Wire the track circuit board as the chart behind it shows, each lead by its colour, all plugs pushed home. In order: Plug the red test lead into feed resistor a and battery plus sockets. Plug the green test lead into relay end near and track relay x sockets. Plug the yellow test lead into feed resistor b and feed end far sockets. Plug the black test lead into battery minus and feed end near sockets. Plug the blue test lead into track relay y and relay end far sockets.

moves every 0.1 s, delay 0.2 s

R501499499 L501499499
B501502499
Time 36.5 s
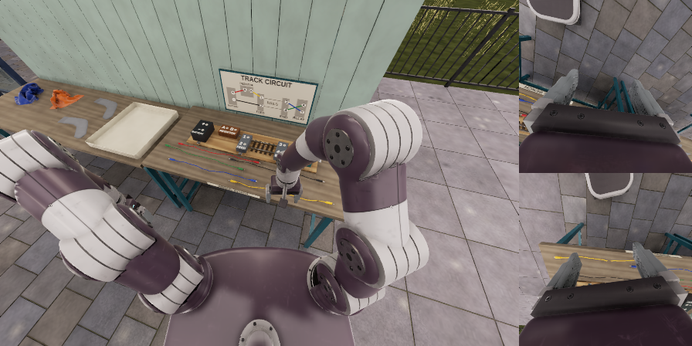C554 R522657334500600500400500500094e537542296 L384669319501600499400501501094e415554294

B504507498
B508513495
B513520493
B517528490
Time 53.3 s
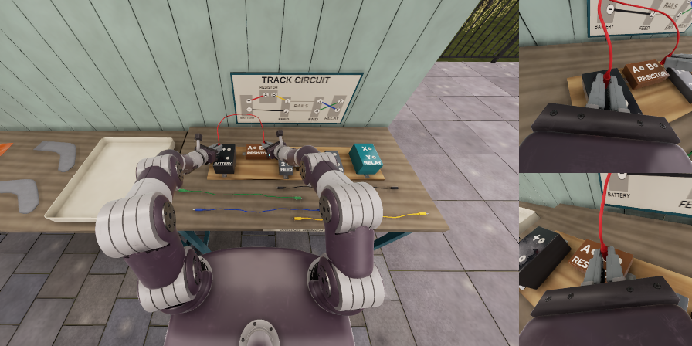C554 R502672424449542575583500556011e540602328 L456664413540542582590500456011e442591317

R482503506 L514504507
R489504503 L509505504
R494503501 L505504502
R498503500 L503502500
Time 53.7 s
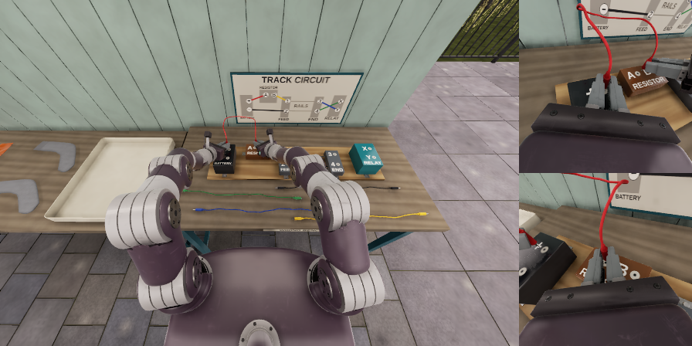C554 R494673427449542575583500556011e535606330 L462666417540542582590500456011e445594320

R499500500
L501499499
hold
hold
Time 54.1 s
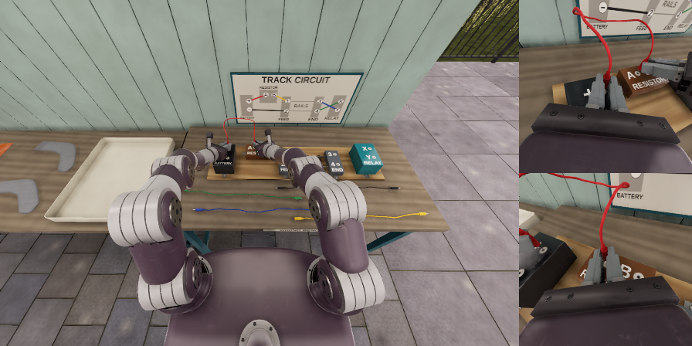C554 R493674428449542575583500556011e535607330 L463667417540542582590500456011e446595320

hold
hold
R501500497 L500500498
R501501496 L499500498
R501502497 L499502499
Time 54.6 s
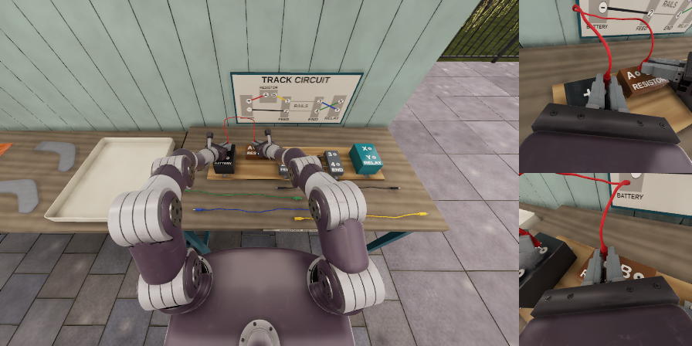C554 R493674428449542575583500556011e535607330 L463667418540542582590500456011e446595320

R501503498 L500503499
R501504499 L500504499
R501504499 L500504499
R501503499 L500504499
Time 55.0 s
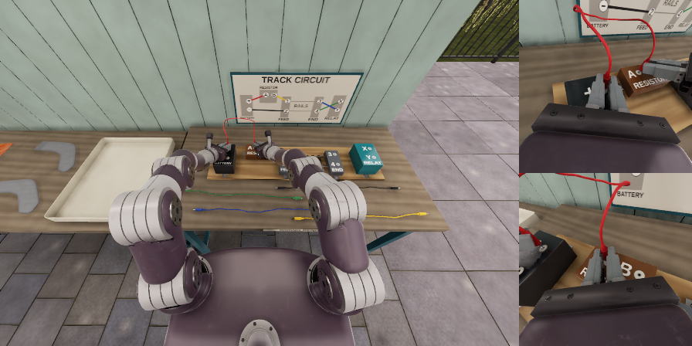C554 R493676427449542575583500556011e535608330 L462668417540542582590500456011e446596320

R500504499 L500504499
L501504499499500500500
R500503499499500500500
hold
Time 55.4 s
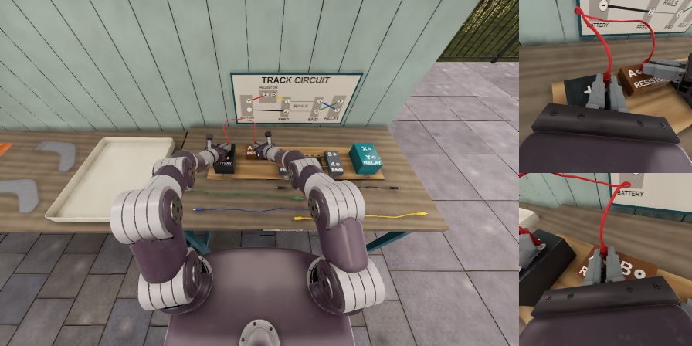C554 R493677428449541576583500556011e535610331 L462669418540541582590500456011e445597321

hold
hold
R500504499 L501505499
R500508499 L501509499
